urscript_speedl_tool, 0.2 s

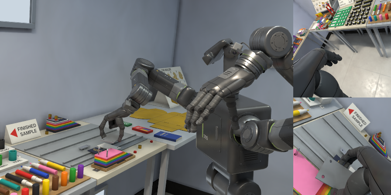R -101 463 1455, 0 100 1, -95 -1 31, 53, tips 15 11 124, 24 80 125, 7 80 125, -10 42 56, -22 41 52. L 169 202 793, 0 100 0, 95 0 31, 96, tips 15 12 123, 21 -106 124, 4 -106 125, -13 -107 122, -28 -104 102. Base. Camera 556, 2 19 98, 100 -10 0

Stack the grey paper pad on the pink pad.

speedl(in_tool([0.168, -0.074, -0.022, 0.00, -0.01, 0.62]), a=5) # right
rq_move(153) # right
set_thumb([0.000, 0.000, 0.000]) # right
set_index([0.000, 0.000, 0.000]) # right
set_middle([0.000, 0.000, 0.000]) # right
set_ring([0.000, 0.000, 0.000]) # right
set_little([0.000, 0.000, 0.000]) # right
speedl(in_tool([-0.002, -0.002, 0.001, 0.00, 0.00, 0.00]), a=5) # left
rq_move(0) # left
set_thumb([0.000, 0.000, 0.000]) # left
set_index([0.000, 0.000, 0.000]) # left
set_middle([0.000, 0.000, 0.000]) # left
set_ring([0.000, 0.000, 0.000]) # left
set_little([0.000, 0.000, 0.000]) # left
set_base([0.000, 0.000, 0.00])
